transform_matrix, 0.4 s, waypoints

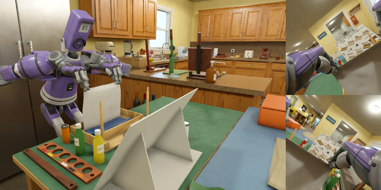R 623 -269 230, 50 0 -86, 86 1 50, 0, tips 14 41 126, 25 49 125, 7 51 127, -10 43 56. L 619 -59 227, 51 1 -86, -86 -1 -51, 0, tips 15 -41 126, 24 -50 125, 8 -49 127, -10 -43 56. Base. Camera 1345 -764 424, -60 76 -26, 79 62 1
right matrix: -0.010 0.863 0.505 0.623 1.000 0.009 0.005 -0.269 0.000 0.505 -0.863 0.230; gripper: 0.000; thumb: 0.014 0.041 0.126; index: 0.025 0.049 0.125; middle: 0.007 0.051 0.127; ring: -0.010 0.043 0.056
left matrix: 0.010 -0.861 0.508 0.619 -1.000 -0.006 0.009 -0.059 -0.004 -0.508 -0.861 0.227; gripper: 0.000; thumb: 0.015 -0.041 0.126; index: 0.024 -0.050 0.125; middle: 0.008 -0.049 0.127; ring: -0.010 -0.043 0.056
base: 0.000 0.000 0.000

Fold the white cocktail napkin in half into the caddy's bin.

right matrix: -0.009 0.865 0.501 0.647 1.000 0.006 0.007 -0.269 0.003 0.501 -0.865 0.209; thumb: 0.016 0.058 0.120; index: 0.022 0.042 0.122; middle: 0.006 0.042 0.122; ring: -0.010 0.042 0.056
left matrix: 0.009 -0.865 0.501 0.643 -1.000 -0.009 0.003 -0.058 0.002 -0.501 -0.866 0.206; thumb: 0.016 -0.058 0.120; index: 0.022 -0.042 0.122; middle: 0.006 -0.040 0.122
